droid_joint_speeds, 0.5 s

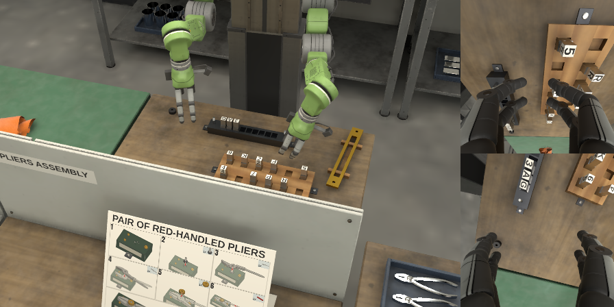R joints -2 -57 88 87 115 157 99, 348 -174 157, 2 5 -100, 96 28 4, 126, tips 18 -74 147, 18 74 147, -18 74 147, -18 -74 147. L joints 8 -32 70 72 140 147 -66, 412 167 90, -3 -32 -95, 100 -8 0, 34, tips 18 25 146, 18 -25 146, -18 -25 146, -18 25 147. Torso joints 749. Base. Camera 1652 297 1330, -68 -17 -71, -22 97 -3

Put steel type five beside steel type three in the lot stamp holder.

[0.00, -0.01, 0.00, 0.01, 0.00, 0.00, 0.00, 0.00, 0.000, 0.000, 0.000, 0.000, 0.000, 0.000, 0.000, 0.000, 0.000, 0.000, 0.000, 0.000, 0.28, 0.53, -0.28, -0.43, 0.10, -0.21, -0.18, 0.73, 0.000, 0.000, 0.000, 0.000, 0.000, 0.000, 0.000, 0.000, 0.000, 0.000, 0.000, 0.000, 0.000, 0.000, 0.000, 0.000]
